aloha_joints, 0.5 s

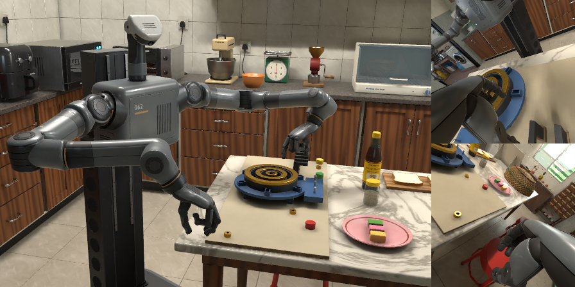R joints 32 78 -31 116 85 -56 -4, 563 -250 123, 0 0 -100, 71 70 0, 30, tips 17 23 123, 26 70 125, 6 70 124, -13 40 66. L joints 19 77 -6 88 116 -112 -98, 441 458 124, -1 0 -100, 41 91 -1, 56, tips 17 3 124, 28 -96 125, 6 -44 75, -13 -40 67. Torso joints 559. Base. Camera 1270 -1042 681, -61 74 -29, 77 64 2
[0.333, 1.340, -0.104, 1.529, 2.017, -1.946, -1.703, 0.58, 0.017, 0.003, 0.124, 0.028, -0.096, 0.125, 0.006, -0.044, 0.075, -0.013, -0.040, 0.067, 0.558, 1.360, -0.543, 2.030, 1.480, -0.984, -0.067, 0.31, 0.017, 0.023, 0.123, 0.026, 0.070, 0.125, 0.006, 0.070, 0.124, -0.013, 0.040, 0.066, 0.559, 0.000, 0.000, 0.000]

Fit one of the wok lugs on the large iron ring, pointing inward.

[0.654, 1.419, -0.618, 1.385, 1.989, -2.009, -2.265, 0.58, 0.016, 0.004, 0.123, 0.028, -0.095, 0.125, 0.006, -0.044, 0.075, -0.013, -0.040, 0.067, 0.554, 1.358, -0.547, 2.029, 1.474, -0.979, -0.068, 0.32, 0.016, 0.023, 0.123, 0.026, 0.070, 0.125, 0.006, 0.070, 0.124, -0.013, 0.040, 0.067, 0.562, 0.000, 0.000, 0.000]
